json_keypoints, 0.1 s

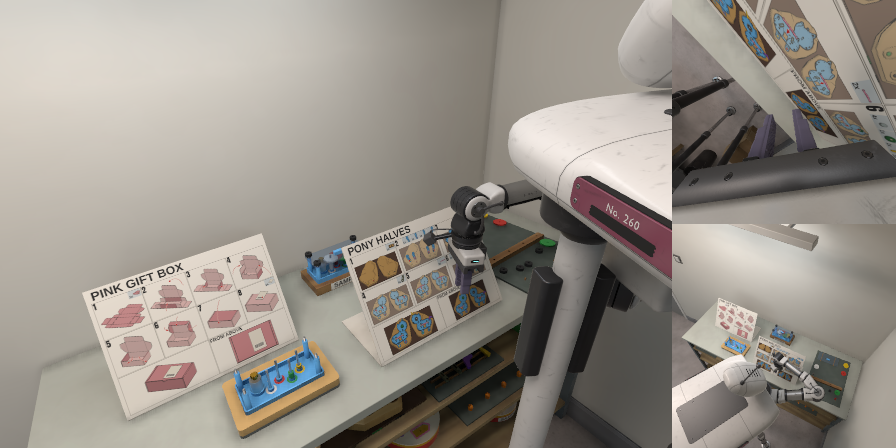R 477 153 134, -1 1 -100, 100 4 0, 25. Base. Camera -270 436 730, 89 2 -46, -3 -100 -9
{"arm": {"points": [477.9, 151.6, 254.1, 454.9, 152.0, 134.2, 499.6, 153.7, 134.0]}, "base": [0.0, 0.0, 0.000]}

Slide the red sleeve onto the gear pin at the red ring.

{"arm": {"points": [510.2, 97.0, 248.0, 487.9, 97.9, 128.0, 532.7, 96.7, 128.1]}}
